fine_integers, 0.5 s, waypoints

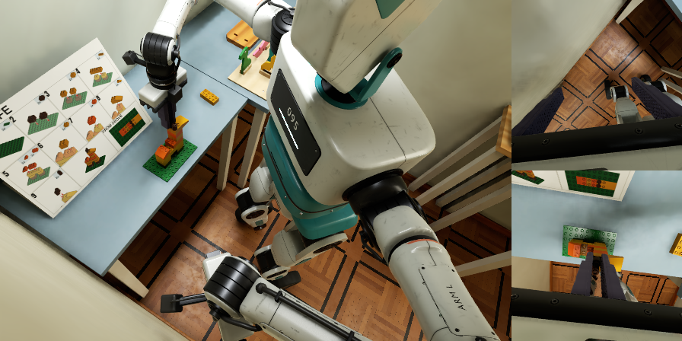R 352 -260 160, 0 0 -100, -77 -64 0, 14. L 354 262 235, 0 0 -100, 0 -100 0, 128. Base. Camera 412 307 927, -29 -40 -87, -93 33 16
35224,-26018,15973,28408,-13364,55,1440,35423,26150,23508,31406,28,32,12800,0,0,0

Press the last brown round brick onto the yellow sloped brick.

35224,-26024,15871,28424,-13380,33,2939,35496,26091,23472,31413,25,14,12800,-4,4,1
